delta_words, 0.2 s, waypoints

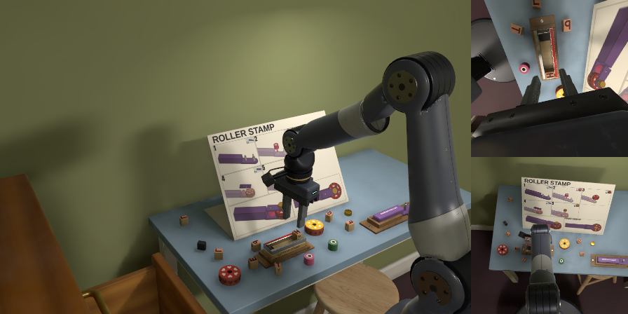R 149 642 1002, -2 100 5, -66 -5 75, 39. Base. Camera 743, 0 42 91, 100 0 0

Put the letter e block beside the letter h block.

R left 17 up 1 near 16 tipaway 5 ccw 12 tipleft 2 B500500500
